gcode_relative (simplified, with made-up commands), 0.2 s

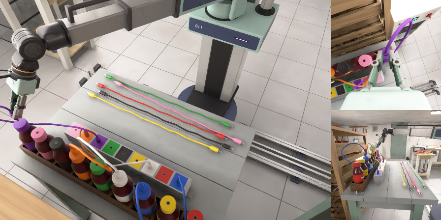R 923 -352 1034, 55 -16 -82, -27 -96 0, 14. Base. Camera 1108 287 1666, -52 -29 -80, -48 88 -1

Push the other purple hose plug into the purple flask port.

G91 G1 X1.2 Y-0.4 Z-9.3 A-0.2 B0.4 C0.0 S0.0
